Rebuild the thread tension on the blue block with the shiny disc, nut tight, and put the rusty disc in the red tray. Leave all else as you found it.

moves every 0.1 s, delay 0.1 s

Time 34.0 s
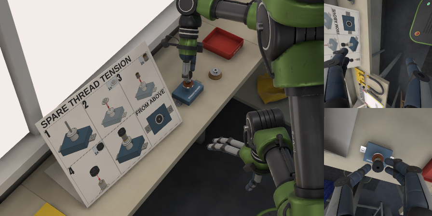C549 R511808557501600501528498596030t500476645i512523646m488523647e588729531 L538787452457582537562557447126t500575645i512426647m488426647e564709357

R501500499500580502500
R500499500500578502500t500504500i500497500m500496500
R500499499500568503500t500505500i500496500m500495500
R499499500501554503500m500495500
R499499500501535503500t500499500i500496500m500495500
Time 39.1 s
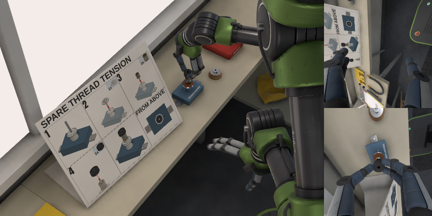C549 R511806557500600500569500428017t500482644i512516646m488517647e606737516 L538787452457582537562557447126t500575645i512426647m488426647e564709357

R506480514
R510489531
R514498547
R517505561
R520511568
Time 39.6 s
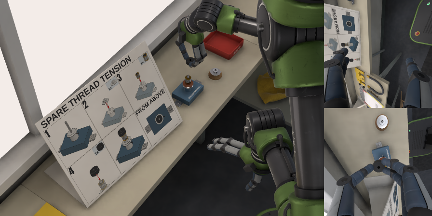C549 R514800567500600500569500428017t500482644i512516646m488517647e607737518 L538787452457582537562557447126t500575645i512426647m488426647e564709357

R520522568
R519533562
R515549546
R510558530501500500500
R506557515
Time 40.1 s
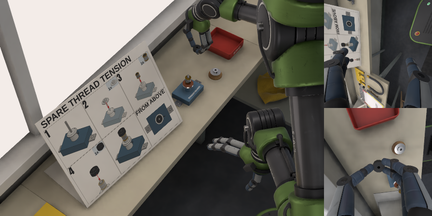C549 R520812590500600499569499428017t500482644i512516646m488517647e603735526 L538787452457582537562557447126t500575645i512426647m488426647e564709357

R504549506
R503535501
R502524499t500508497i500495498m500493497
Rt500503499i500498499m500497499
R502506498t500499500i500501500m500501500
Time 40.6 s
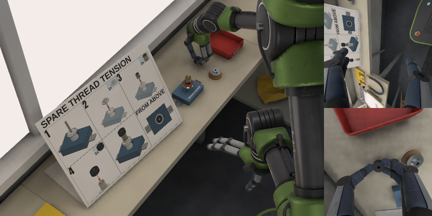C549 R521828593500600500569500428017t500482644i512516646m488517647e596731533 L538787452457582537562557447126t500575645i512426647m488426647e564709357

Rt500498500i500502500m500502500
Rt500497500i500503500m500503500
Rt500496500i500504500m500503500
Rm500503500
Rt500499500i500503500m500504500
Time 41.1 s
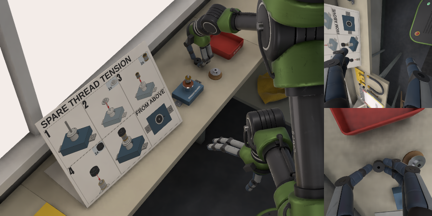C549 R521829593500600500569500428025t500478644i512520646m488521647e595731533 L538787452457582537562557447126t500575645i512426647m488426647e564709357

Rt500499501i500503501
Rt500499501
Rt500498501
Ri500501500
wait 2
R501489500
R501477500
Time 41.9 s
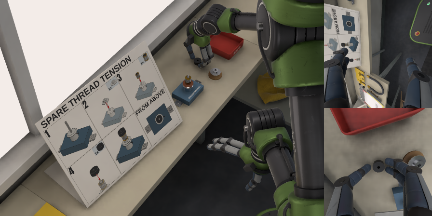C549 R521829593500600500569500428031t500475645i512524647m488524647e595731533 L538787452457582537562557447126t500575645i512426647m488426647e564709357

R501460499
R502448496
R498442487
R495444475
R491457459
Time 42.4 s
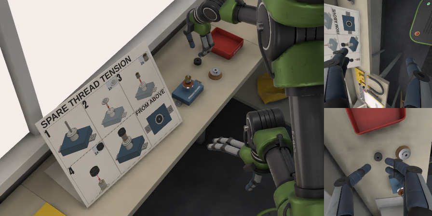C549 R521813591500600500569500428032t500475645i512524647m488524647e601734528 L538787452457582537562557447126t500575645i512426647m488426647e564709357

R487471447
R484485437
R483494434
R484502436
R486510442
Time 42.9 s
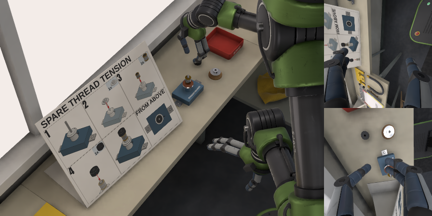C549 R515803571500600501569500428032t500475645i512524647m488524647e606737520 L538787452457582537562557447126t500575645i512426647m488426647e564709357

R490520458
R495529474
R498529488
R500524495
R501515498
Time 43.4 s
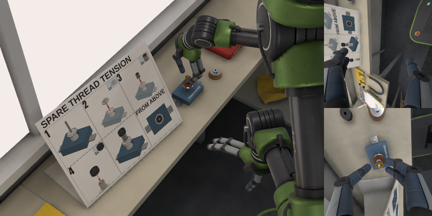C549 R511811557500600500569500428032t500475645i512524647m488524647e605737517 L538787452457582537562557447126t500575645i512426647m488426647e564709357

hold
hold
Rt500504500i500496500m500495500
Rt500505500i500495500
Rt500505500i500495500m500495500
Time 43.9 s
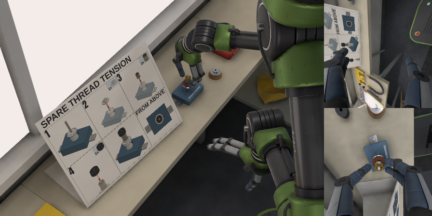C549 R511814557500600500569500428028t500477645i512522647m488522647e604737517 L538787452457582537562557447126t500575645i512426647m488426647e564709357

Rt500505500i500495500m500495500
Rt500505500i500495500m500495500
Rt500505500i500495500m500495500
Rt500505500i500495500m500495500
Rt500505500i500495500m500495500
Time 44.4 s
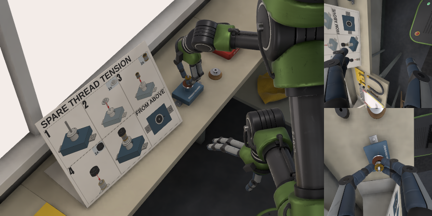C549 R511814557500600500569500428014t500484646i512515647m488515647e604737517 L538787452457582537562557447126t500575645i512426647m488426647e564709357

Rt500501500i500499500m500494500
Rt500503499i500497499m500498499
R501501500t500506497i500495498m500496498
Rm500497498
Rt500505498i500496498m500497498
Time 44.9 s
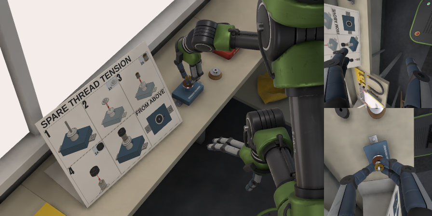C549 R511814557500600500569500428010t500486645i512514647m488513647e604737517 L538787452457582537562557447126t500575645i512426647m488426647e564709357

hold
hold
hold
R501494499
R501487499
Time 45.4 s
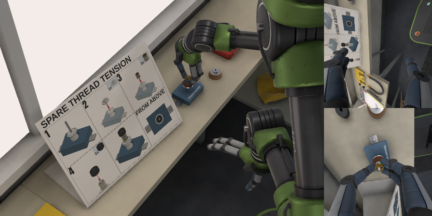C549 R511814557500600500569500428010t500487645i512514647m488513646e604737517 L538787452457582537562557447126t500575645i512426647m488426647e564709357

R501479499
R501474500m500496499
R501472500i500495498
R501473501t500505498
R502476505
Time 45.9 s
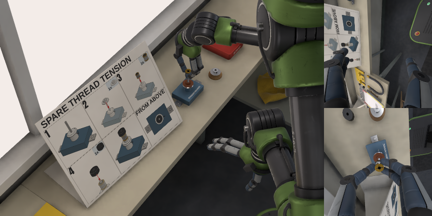C549 R511806557500600500569500428010t500487645i512514646m488513646e606737516 L538787452457582537562557447126t500575645i512426647m488426647e564709357

R501481512
R501490526
R499500540
R499509553m500495498
R498517560
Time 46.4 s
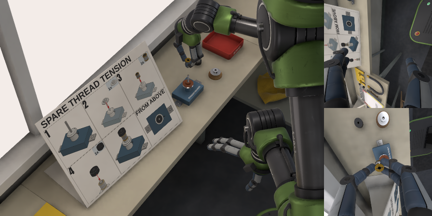C549 R511801565500600500569500428010t500487645i512514646m488513647e605737518 L538787452457582537562557447126t500575645i512426647m488426647e564709357

R499530557
R500542548
R501552532
R502556518
R502550507
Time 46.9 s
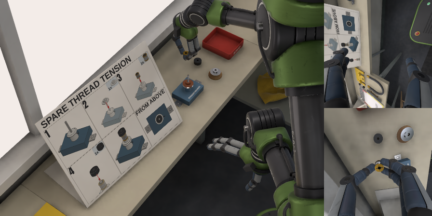C549 R510814584501600499569499428009t500487645i512514646m488513646e595732528 L538787452457582537562557447126t500575645i512426647m488426647e564709357

R502540502
R502528499
R502518498t500504499i500496499m500497499
R503510498t500501500i500499500m500499500
Rt500499500i500501500m500501500
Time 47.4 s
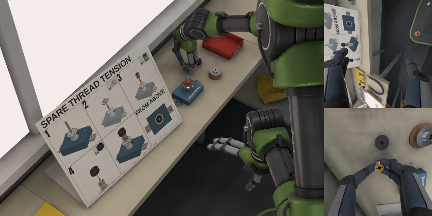C549 R510828586500600500569500428010t500486645i512514646m488513646e587728533 L538787452457582537562557447126t500575645i512426647m488426647e564709357

Rt500498500i500502500m500502500
Rt500497500i500503500m500504500
Rt500496500i500504500m500505500
Rt500495500i500505500m500505500
Rm500504500
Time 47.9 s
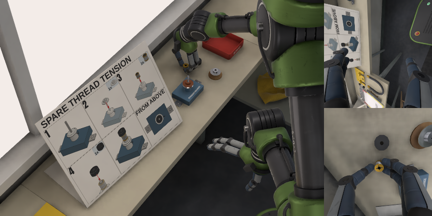C549 R510829586500600500569500428018t500482645i512517647m488517647e587727533 L538787452457582537562557447126t500575645i512426647m488426647e564709357

Rt500497500
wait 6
R503499500
hold
hold
hold
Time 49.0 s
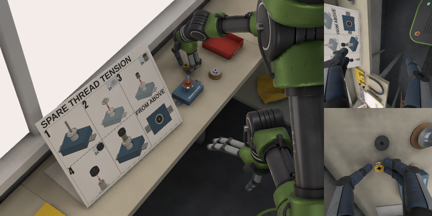C549 R510829586500600500569500428025t500479645i512521647m488520647e587727534 L538787452457582537562557447126t500575645i512426647m488426647e564709357

hold
R502486499t500491500i500508500m500508500
R502472499t500490500i500509500m500510500
R502453497i500508500
R502441493
R503438479
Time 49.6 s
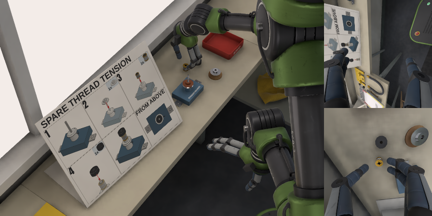C549 R510821586500600500569500428042t500469646i512529647m488529647e591730531 L538787452457582537562557447126t500575645i512426647m488426647e564709357

R504444463
R505461446
R506478435
R506498434
R505513441
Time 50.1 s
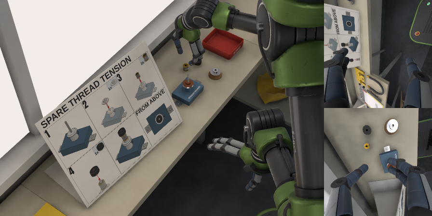C549 R511803570500600501569501428044t500469645i512530647m488530647e602736521 L538787452457582537562557447126t500575645i512426647m488426647e564709357

R504528459
R503537477
R502537490
R502530497
R501518499
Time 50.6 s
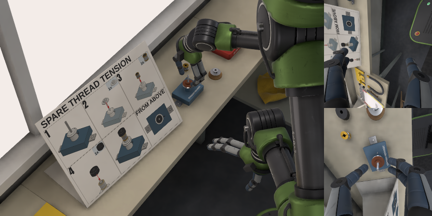C549 R512814557500600500569500428044t500469645i512530647m488530647e605737516 L538787452457582537562557447126t500575645i512426647m488426647e564709357

hold
hold
Rt500504500i500495500m500496500
Rt500505500m500495500
Rt500505500i500495500m500495500
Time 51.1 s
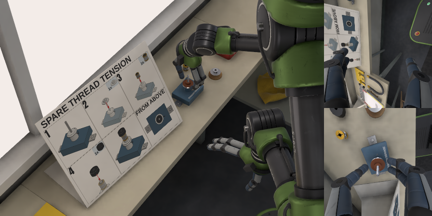C549 R512817557500600500569500428041t500470645i512528647m488529647e604737517 L538787452457582537562557447126t500575645i512426647m488426647e564709357

Rt500505500i500495500m500495500
Rt500505500i500495500m500495500
Rt500505500i500495500m500495500
Rt500505500i500495500m500495500
Rt500505500i500495500m500495500
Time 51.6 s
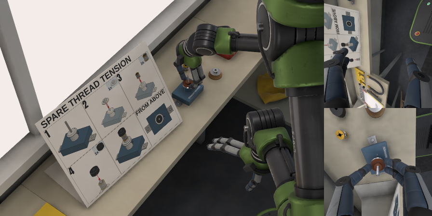C549 R512817557500600500569500428026t500478645i512521647m488521647e604737517 L538787452457582537562557447126t500575645i512426647m488426647e564709357

Rt500505500i500495500m500495500
Rt500505500i500495500m500495500
Rt500505500i500495500m500495500
Rt500501500i500499500m500499500
Rt500504498i500496498m500496498
Rt500507496i500494497m500494497
Rt500509496i500493497m500493497
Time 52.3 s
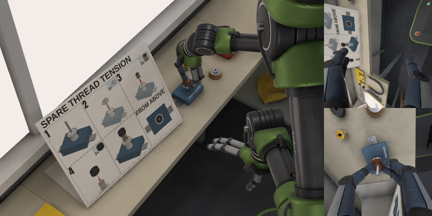C549 R512817557500600500569500428017t500483646i512516647m488517647e604737517 L538787452457582537562557447126t500575645i512426647m488426647e564709357

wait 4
R501501500
hold
hold
hold
R501493499
R501485499
R501474499
R501467500
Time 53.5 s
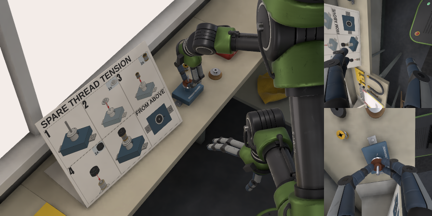C549 R512816557500600500569500428017t500483645i512516647m488517647e605737517 L538787452457582537562557447126t500575645i512426647m488426647e564709357

R501464500
R502465500
R504471504
R508478511500501500500
R515489524500504500500
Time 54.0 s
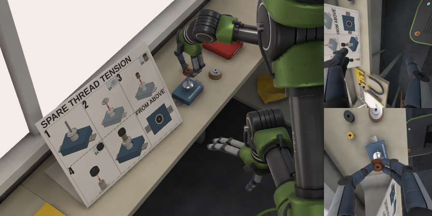C549 R512803557500600500569500428017t500483645i512516647m488517647e607737516 L538787452457582537562557447126t500575645i512426647m488426647e564709357

R522499536500506500500
R529507548500508500500
R534512555500509500500
R536513559500509500500
R537514560500509500500
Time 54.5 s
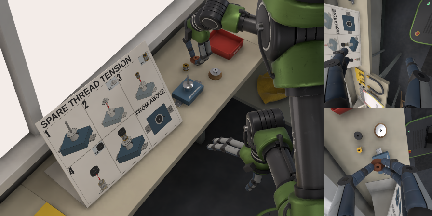C549 R520802571500600500564500423017t500483645i512516647m488517647e610738518 L538787452457582537562557447126t500575645i512426647m488426647e564709357

R537513560500509500500
R537514560501510500500
R537513561501510500500
R537514560501510500500
R535516557501509500500
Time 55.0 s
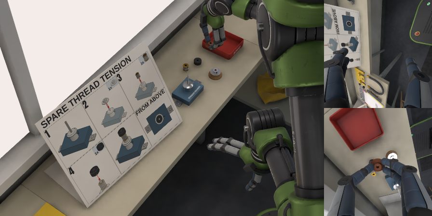C549 R533807594500600499553500416017t500483645i512516647m488517647e610737523 L538787452457582537562557447126t500575645i512426647m488426647e564709357

R532519551501508500500
R524522537501506500500
R515521522
R508516510
hold
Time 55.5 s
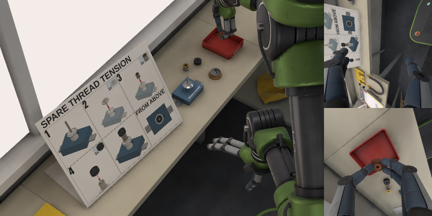C549 R544815612500600500545500411017t500483645i512516647m488517647e607735532 L538787452457582537562557447126t500575645i512426647m488426647e564709357

R502504500
hold
hold
hold
R502510502
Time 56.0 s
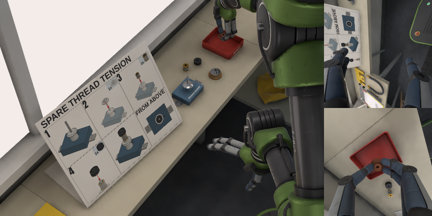C549 R545817613500600500545500410017t500483645i512516647m488517647e607735533 L538787452457582537562557447126t500575645i512426647m488426647e564709357

R502520504500501500500
R502527504
R501527503
R502523500
R502517500
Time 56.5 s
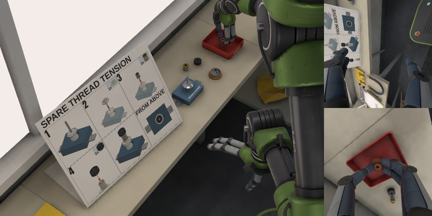C549 R545825614500600500544500410017t500483645i512516647m488517647e604733536 L538787452457582537562557447126t500575645i512426647m488426647e564709357

Rt500505498i500496498m500496498
Rt500498499i500502499m500501499
R501501499t500494500i500507500m500505500
Rt500493500i500508500m500506500
Rt500494501i500506500
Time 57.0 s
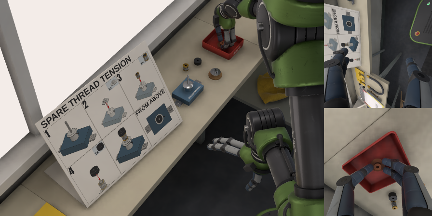C549 R545828614500600500544500410022t500480645i512519646m488519646e603732538 L538787452457582537562557447126t500575645i512426647m488426647e564709357

Rt500498501
Rm500501500
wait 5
R502499499
hold
hold
hold
R501488499
R501477497500499500500
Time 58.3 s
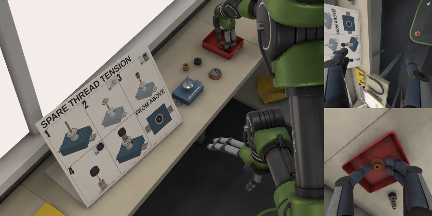C549 R545828614500600500544500410030t500476646i512523646m488523646e603732538 L538787452457582537562557447126t500575645i512426647m488426647e564709357

R498467488500497500500
R496464476500494500500t500496499i500504500m500504500
R492472459500490500500t500493499i500507500m500507500
R488483445500487500500t500493500
R486494435499485500500
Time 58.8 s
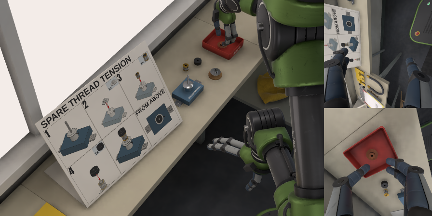C549 R543817607500600501550500413038t500472645i512527646m488527647e608735530 L538787452457582537562557447126t500575645i512426647m488426647e564709357

R485499432499484500500
R485501433499484500500
R486503439499485500500
R490509454500488500500
R495515471
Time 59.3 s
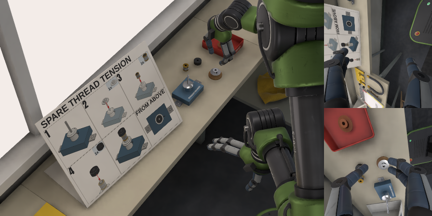C549 R537817583500600500566500425044t500469646i512530646m488530647e616739518 L538787452457582537562557447126t500575645i512426647m488426647e564709357

R498514486
R500509495499499501500
hold
hold
hold
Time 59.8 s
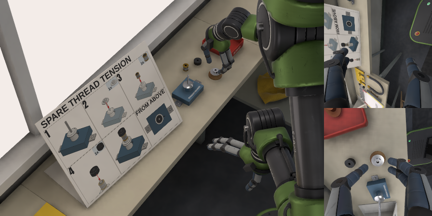C549 R536820578500600500569500428044t500469646i512530646m488530647e617739516 L538787452457582537562557447126t500575645i512426647m488426647e564709357

hold
R501507500
R501514501
R501518501
R501516500
R502511500
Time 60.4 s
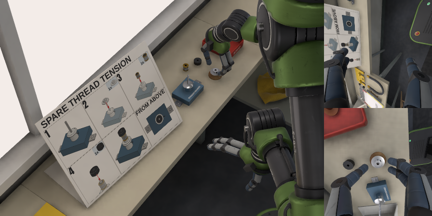C549 R536823578500600500569500428044t500469646i512530646m488530647e616739517 L538787452457582537562557447126t500575645i512426647m488426647e564709357

hold
hold
R501501499t500504500i500496500m500496500
Rt500505500m500495500
Rt500505500i500496500
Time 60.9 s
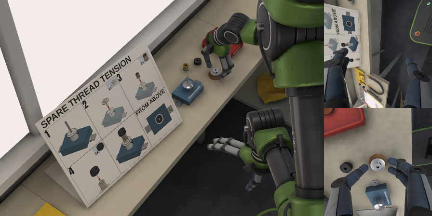C549 R536826578500600500569500428043t500469646i512530646m488530647e615739517 L538787452457582537562557447126t500575645i512426647m488426647e564709357

Rt500505500i500496500m500495500
Rt500505500i500496500m500495500
Rt500505500i500496500m500495500
Rt500505500i500496500m500495500
Rt500505500i500496500m500495500
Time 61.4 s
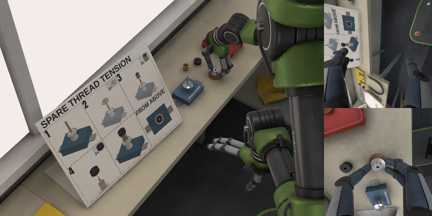C549 R536826578500600500569500428028t500477646i512523646m488522646e615739517 L538787452457582537562557447126t500575645i512426647m488426647e564709357

Rt500505500i500496500m500495500
Rt500505500i500496500m500495500
Rt500505500i500496501m500499500
Rt500505500i500496501m500500499
Rt500501499i500500499m500498499
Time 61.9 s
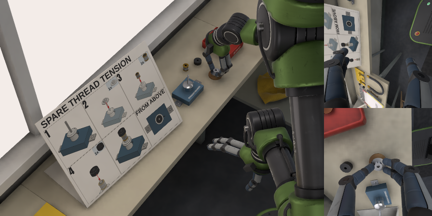C549 R536826578500600500569500428017t500484646i512518646m488518647e615738517 L538787452457582537562557447126t500575645i512426647m488426647e564709357

Rt500504498i500498498m500495498
Rt500507497i500495498m500492498
Rt500509497i500493498m500491498
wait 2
R501492500
R501481500
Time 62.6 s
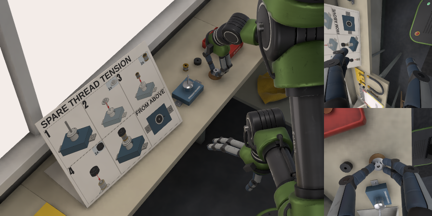C549 R536826578500600500569500428017t500484645i512518647m488518647e615739517 L538787452457582537562557447126t500575645i512426647m488426647e564709357

R500464499
R498451497
R489446488
R478448479
R465463467
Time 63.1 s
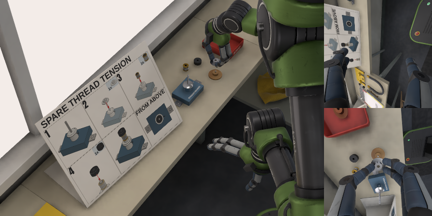C549 R534811576500600500569500428017t500484646i512518647m488518647e618739515 L538787452457582537562557447126t500575645i512426647m488426647e564709357

R455477460
R450490456
R451496457
R461503464500500500500
R473507474
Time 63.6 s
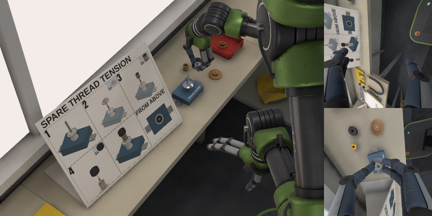C549 R517804562500600500569500428017t500484646i512518647m488518647e612738516 L538787452457582537562557447126t500575645i512426647m488426647e564709357

R486507485
hold
hold
hold
R501500499
hold
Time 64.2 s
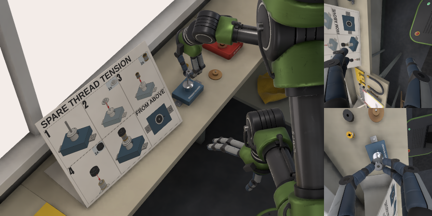C549 R512805557500600500569500428017t500484646i512518647m488518647e607737516 L538787452457582537562557447126t500575645i512426647m488426647e564709357

hold
R501502500
R501504500
R501505500
R501505500
R501505500
R501506500
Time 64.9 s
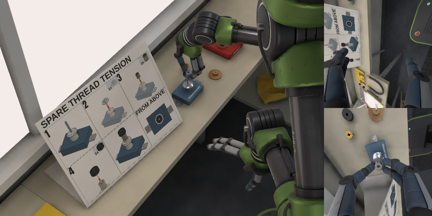C549 R512806557500600500569500428017t500484646i512518647m488518647e606737516 L538787452457582537562557447126t500575645i512426647m488426647e564709357

R501507500
R501508500
R502508500
R502508499
R502508499
